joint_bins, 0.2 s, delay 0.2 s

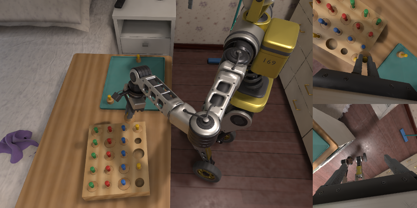R joints -26 132 31 115 124 -74 40, 380 -270 249, 0 0 -100, 0 -100 0, 110. L joints 93 94 -95 120 -108 85 -102, 359 461 143, 20 24 -95, 78 -63 0, 14. Torso joints 415. Base. Camera 13 878 923, 28 -53 -80, -89 -46 -1

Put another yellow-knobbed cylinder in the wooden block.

128 128 128 128 128 128 128 255 129 151 125 125 124 126 125 1 129 128 128 128
